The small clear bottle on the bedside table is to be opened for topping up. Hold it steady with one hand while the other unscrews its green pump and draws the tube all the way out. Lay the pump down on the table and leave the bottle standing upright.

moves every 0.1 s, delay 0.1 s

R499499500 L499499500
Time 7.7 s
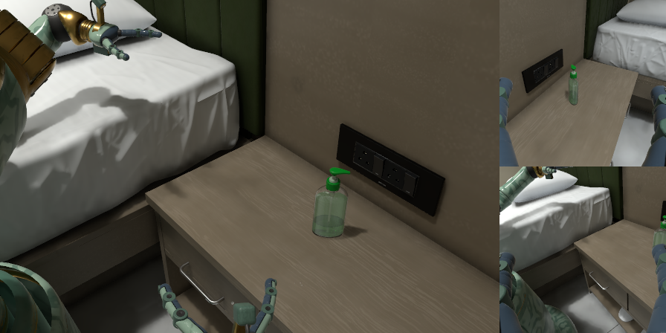C537 R495595327483507598598513516083t500451596i500549597e447620272 L456591456591507458458501409083t500550596i500451597e386608423

L510500498501500500500
L527502495503500501500
L542504493506499501500
L551505492507498501500
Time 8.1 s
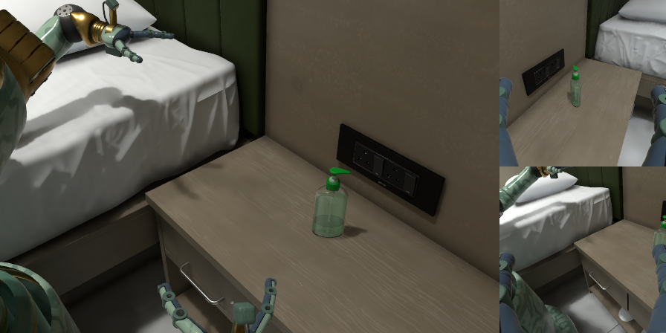C537 R495595327483507598598513516083t500451596i500549597e447620272 L467593455591510459459505409083t500550596i500451597e389609427

L555505492507498501500
L555505491507499501500
L554506490507498501500
L554506489507498501500e528493523
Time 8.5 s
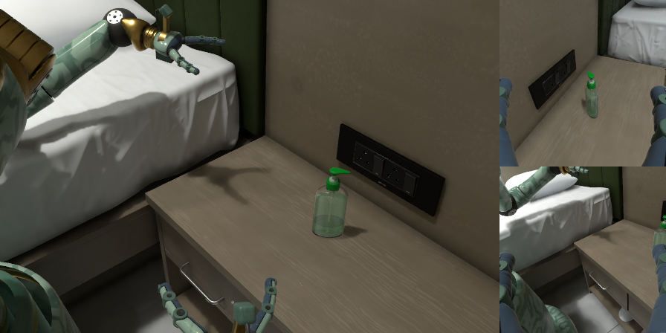C537 R495595327483507598598513517083t500450596i500549597e447620272 L491595451591515463461513409083t500550596i500451597e401610435

L554507488506498501500e530491523
L554508488506497500500e534490522
L553509487506497500500
L553509486506496501500
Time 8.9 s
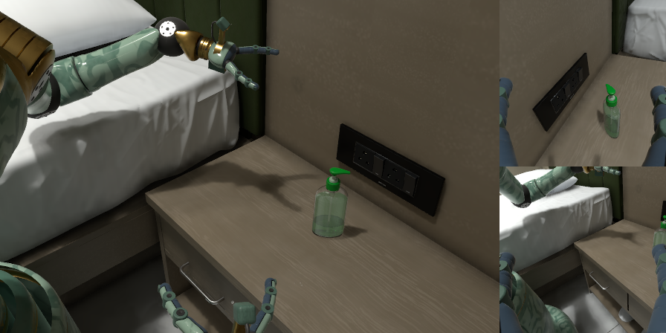C537 R495595327483507598598513516083t500450596i500549597e447620272 L514599446593519467464521409083t500550596i500451597e415605445

L552511484506495500500
L551513482505495500500
R499500499 L548516480504494500500e544483509
L543519478502492499500e542509491
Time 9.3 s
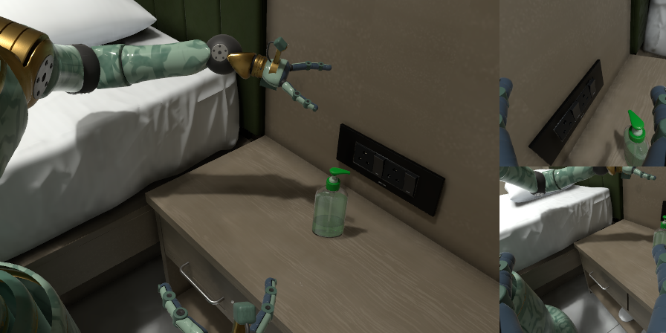C537 R495595327483507598598513516083t500450596i500549597e447620272 L537605439595522476471528408083t500550596i500451597e433598451

L531525473499490498500
L516533466494486498500
L495536467490484498500
L473534476487485498500
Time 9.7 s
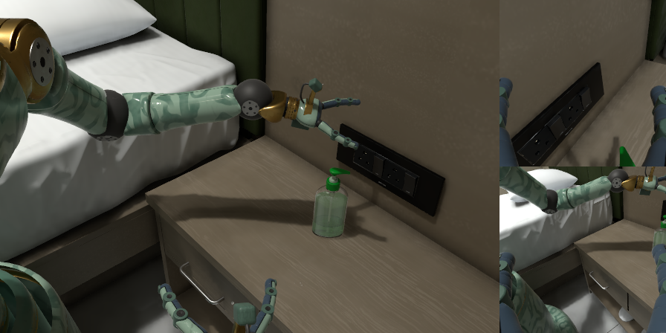C537 R495595327483507598598513516083t500450596i500549597e447620272 L544618427598518493489520403083t500550596i500451597e440622430

L458530485488487498500
L453525491489490499500
L457519495491493499500
L465514498493495499500
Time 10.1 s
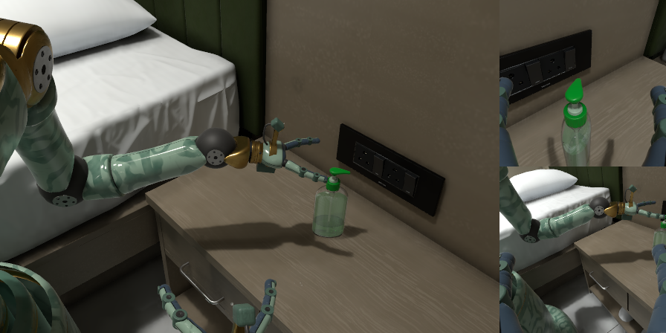C537 R495595327483507598598513517083t500450596i500549597e447620272 L527629422599516505504504400083t500550596i500451597e422632411

L477508499496497500500
L490503500
hold
hold
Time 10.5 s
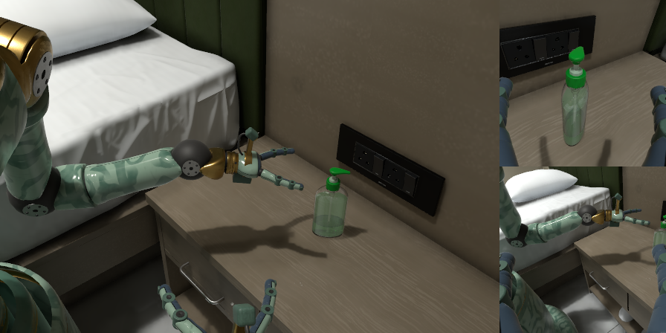C537 R495595327483507598598513517083t500450596i500549597e447620272 L521632422598516507507500400083t500550596i500451597e416631409

hold
hold
hold
L499499499
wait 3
L504511501500500498500t500491500i500512500
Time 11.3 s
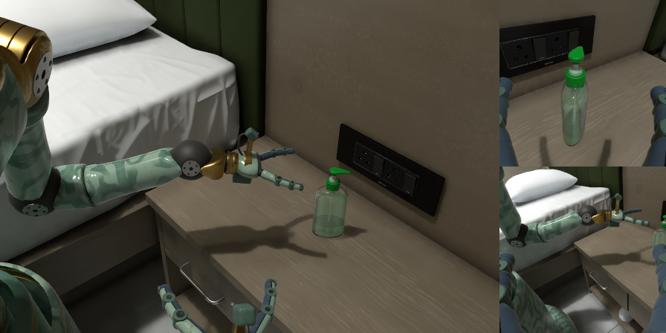C537 R495595327483507598598513517083t500450596i500549597e447620272 L521632422598516507507501400083t500550596i500451597e416632409

L511525501500500497500t500488500
L517536502500500496500t500489499i500511499
L522540503499501495500t500492499i500504499
L527540504500501495500t500494500i500504500
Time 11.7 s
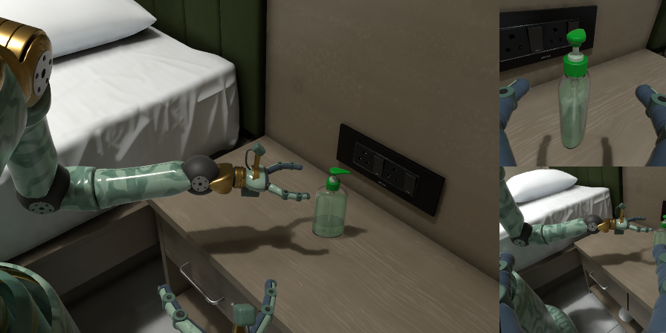C537 R495595327483507598598513516083t500450596i500549597e447620272 L526643422599511507507500400063t500537596i500464597e423631413

L529537505500501496500t500501501i500508500
L529529505500500497500t500490501i500526497
L528520505500500498500t500499500i500501500
L523511503i500498500
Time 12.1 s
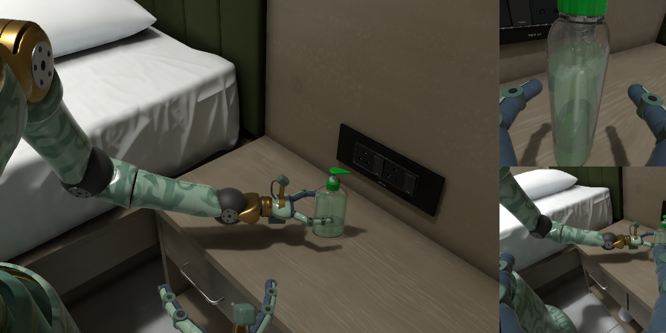C537 R495595327483507598598513516083t500450596i500549597e447620272 L539658424600505506506499400041t500530597i500478596e441628418

L516505502t500503499i500489500
L508502501i500494500
hold
L500499500
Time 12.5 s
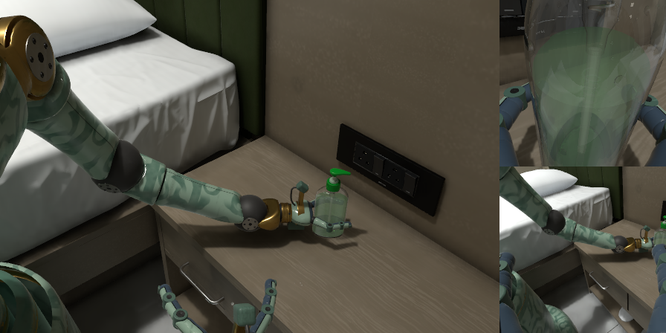C537 R495595327483507598598513516083t500450596i500549597e447620272 L545660425600505505506499400052t500532596i500469597e447627418

Li500499500
hold
hold
Lt500494500i500506500
Lt500488500i500512500
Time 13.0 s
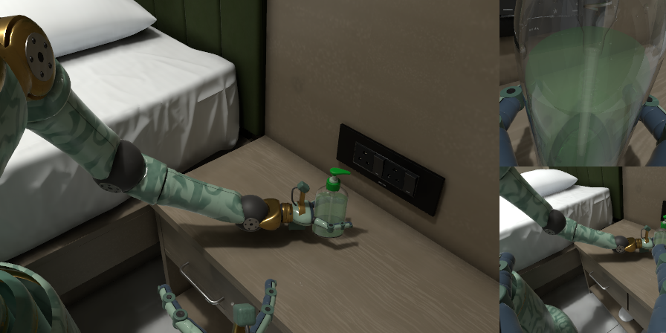C537 R495595327483507598598513516083t500450596i500549597e447620272 L545660425600505505506499400053t500532596i500468597e448627418

Li500512500
Lt500489500i500512500
Lt500491500i500510500
Lt500491498i500513496
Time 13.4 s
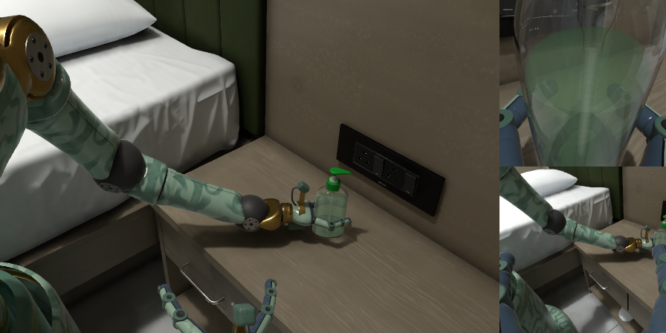C537 R495595327483507598598513516083t500450596i500549597e447620272 L545660425600505505506499400025t500518596i500482597e447627418

Lt500480491i500528485
Lt500473483i500535472
Lt500476483i500530474
Lt500480488i500525482
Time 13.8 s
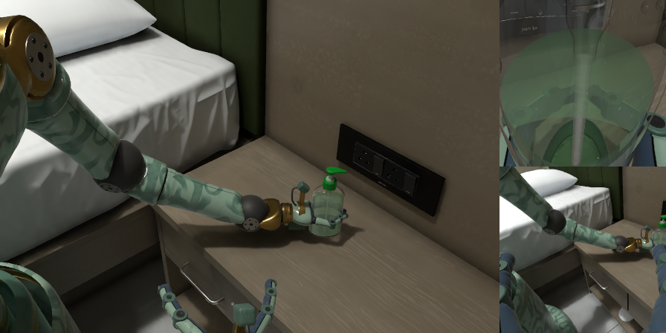C537 R495595327483507598598513516083t500450596i500549597e447620272 L545660425600505505506499400000t500506593i500497592e448627418

Lt500485492i500519489
Lt500489495i500514493
Lt500493497i500509496
Lt500496499i500505498
Lt500498499i500502499
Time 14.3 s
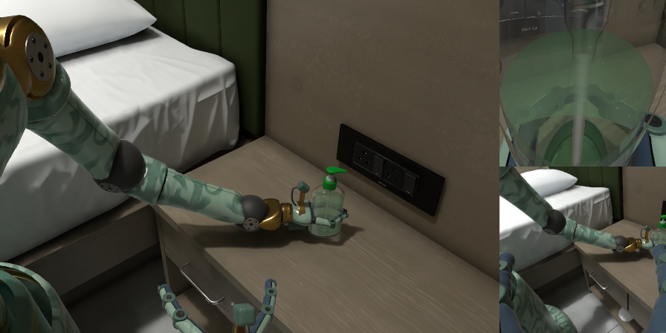C537 R495595327483507598598513516083t500450596i500549597e447620272 L545660425600505506506499400000t500507594i500496594e447627418

R500500502499501501500t500504500i500494500 L499498499t500496499i500504498
R502505513491504506500t500512500i500488500 L497491498501500499500t500487493i500518489
R505511527483507511500t500512500i500489500 L494484495502501498500t500478484i500528475
R508515539476512517500t500510499i500490499 L491482490504501497500t500477482i500530472
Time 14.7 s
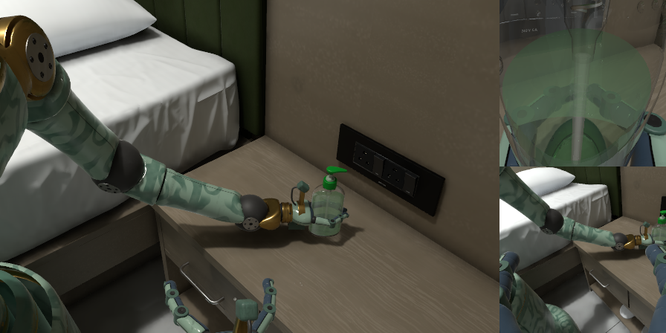C537 R496597331486515598597520511070t500459597i500540597e449618271 L545658425600504505505500400000t500506594i500496594e444627418

R510517546473518520500t500507500i500489500 L488484484505502496500t500477482i500529473
R510516549473522521500t500505500i500489500e530491517 L485488479506502495500i500528475
R509515549474525522500t500505500i500495500e535491528 L483492475506502495500
R510514548475528521500t500505500i500495500e536490536 L482495472507502494500t500477482
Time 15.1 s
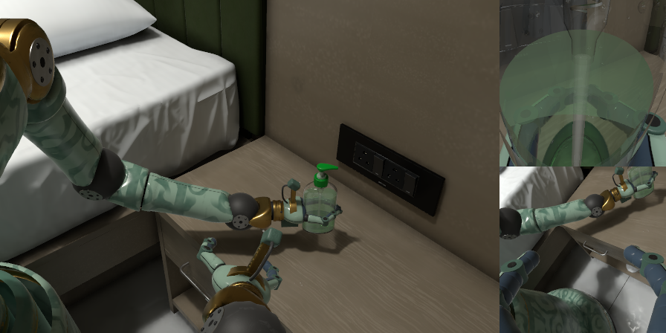C537 R501605351501549587586545474049t500468597i500528597e462614278 L539652417600498503503508400000t500505594i500498593e436631414

R510514547475530520500t500507500e535488545 L481497469507502494500
R510515546476533519500t500503500i500487498 L481499467507501494500
R510517544477535517500t500499500i500499500 L480501466507501494500
R509519540479535515500t500501500 L481502467507502494500
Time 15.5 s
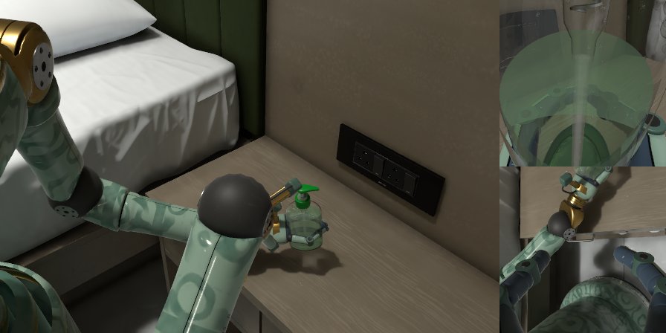C537 R505612370516579559548546426036t500474597i500520596e475609300 L531652404599490500502518402000t500505594i500498593e429634406

R508519535481533512500t500502500 L482500470507502494500
R507517525484527509500i500502500 L486499477505501496500
R505513516489519506500 L490499484503500497500e494502487
R502507508494510502500 L494499491
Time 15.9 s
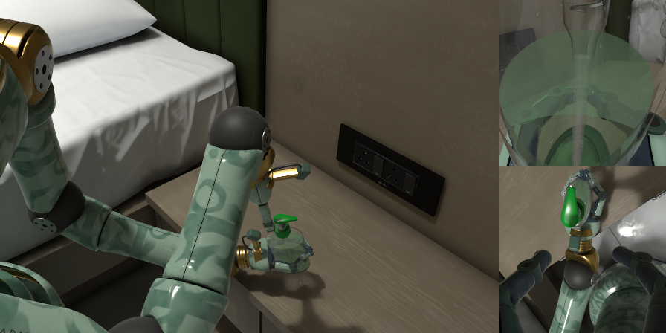C537 R509621383520594528504528404038t500475597i500524597e477604319 L525652393598483497502526403000t500505594i500498593e424635400

R500502502498504500500
hold
hold
hold
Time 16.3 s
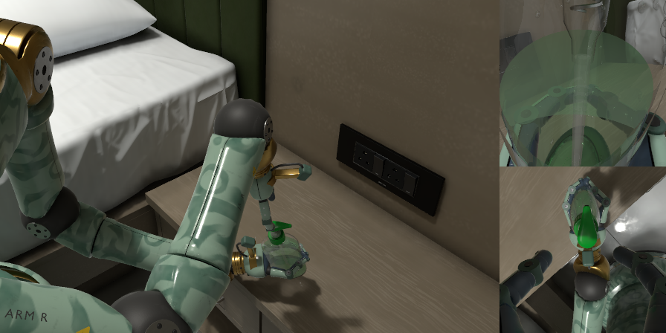C537 R510622384521595524497525403038t500475597i500524597e477604320 L524652391598482497502526404000t500505594i500498593e424635399

hold
R498499499
R498498499
hold
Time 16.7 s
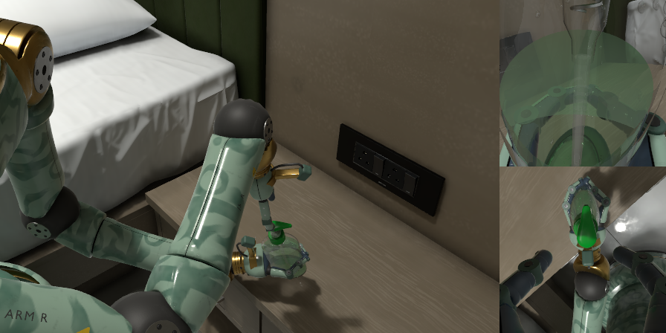C537 R509622384521595524498525403038t500475597i500524597e477604320 L524652391598482497502526404000t500505594i500498593e424635399

hold
hold
R503507503500499501500
R507515506501499501500
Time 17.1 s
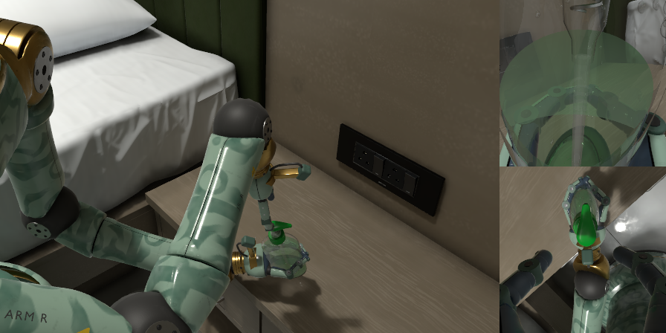C537 R509622385521595524498525403038t500475597i500524597e477604321 L524652391598482497502526404000t500505594i500498593e424635399

R508520506
R506521505
R504518505
R502513504
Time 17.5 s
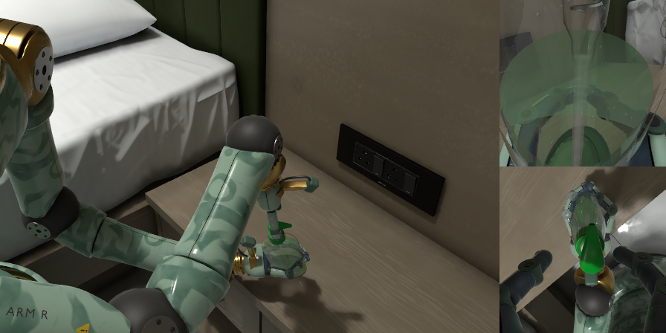C537 R513631387520595525498525403038t500475597i500524597e475605323 L524652391598482497502526404000t500505594i500498593e424635399

R501507501500500500500
hold
hold
hold
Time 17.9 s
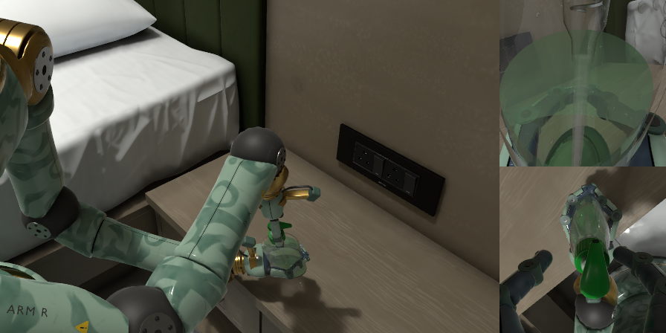C537 R513634388520595525498525403038t500475597i500524597e475606324 L524652391598482497502526404000t500505594i500498593e424635399

R497504498e501501496
R494509496
R495507496
hold
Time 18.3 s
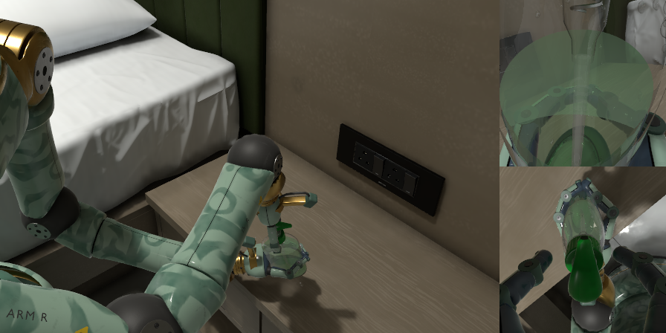C537 R512636387520595525498525403038t500475597i500524597e474607322 L524652391598482497502526404000t500505594i500498593e424635399

hold
hold
Rt500512500i500488500
hold
Rt500507500i500493500
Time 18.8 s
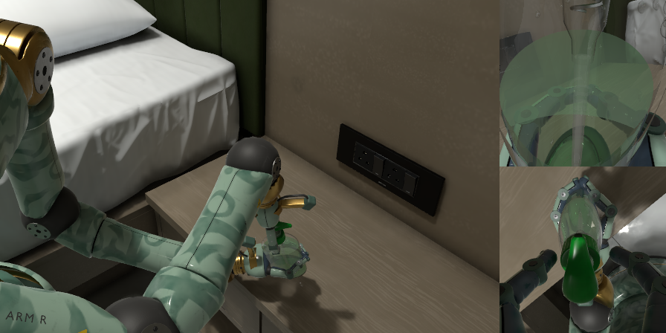C537 R512637387520595525498525403023t500483597i500517597e474607322 L524652391598482497502526404000t500505594i500498593e424635399

Rt500508497i500488496 Lt500476481i500527476
Rt500520489i500473484
Rt500529481i500463470
R500499499499496499500t500529481i500463470
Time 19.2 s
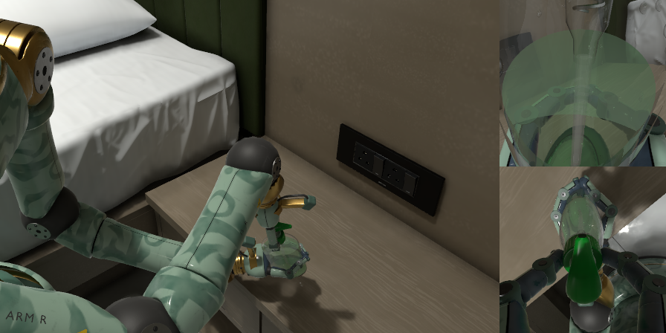C537 R512637387520595525498525403018t500485596i500514596e474607322 L524652391598482497502526404000t500505594i500498593e424635399

R500498499498488497500t500529481i500462469
R499498499496478494500
R499498499494469492500
R499498500491460490500
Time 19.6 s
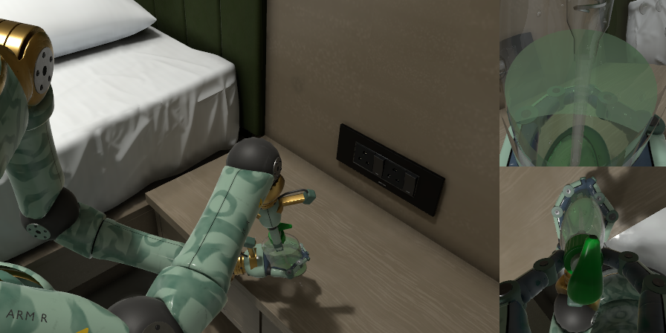C537 R512637387520595525528519406018t500486596i500514596e476606321 L524652391598482498503526404000t500505594i500498593e424635399

R499498499490452488500e510486494
R499498499490448486500
R499498499490447486500
R499498499489447486500
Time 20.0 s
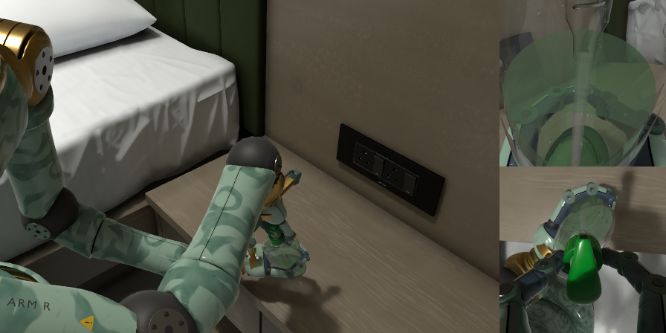C537 R512637387520595525586496449017t500486596i500514596e480600318 L524652391598482498503526404000t500505594i500498593e424635399

R499498499489447486500e508485496
R499498499489447486500
R499498499489447486500
R499498499489447487500
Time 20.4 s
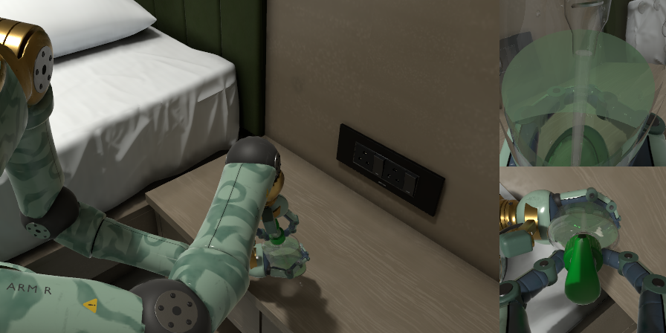C537 R512636387520595525593474525017t500486596i500514596e483595317 L524652391598482498502526404000t500505594i500498593e424635399

R499498499489447487500
R499498499489447486500e506486499
R499498499489447486500
R499498499489447487500
